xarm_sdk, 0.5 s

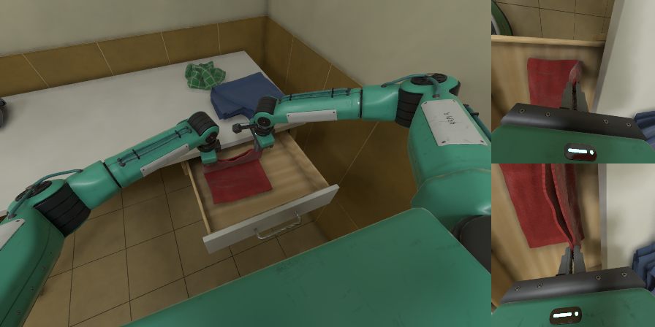R 644 -266 808, 22 2 -98, 98 5 22, 4. L 640 -73 809, 22 -1 -98, 97 -7 22, 5. Base. Head -20 52. Camera 127 -28 1426, 58 -21 -79, -34 -94 0
right.set_servo_cartesian([643.5, -265.9, 808.4, 167.5, -0.3, 92.9])
right.set_gripper_position(35)
left.set_servo_cartesian([640.3, -73.0, 809.5, 167.3, -0.3, 85.7])
left.set_gripper_position(37)
base.move(0.0, 0.0, 0.0)
head.move(-20.1, 51.5)

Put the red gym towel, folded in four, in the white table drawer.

right.set_servo_cartesian([604.0, -266.4, 779.5, 164.0, -0.2, 93.0])
right.set_gripper_position(31)
left.set_servo_cartesian([603.5, -73.7, 780.9, 163.7, -0.1, 85.7])
left.set_gripper_position(36)
base.move(0.1, 0.0, 0.0)
head.move(-20.0, 51.5)
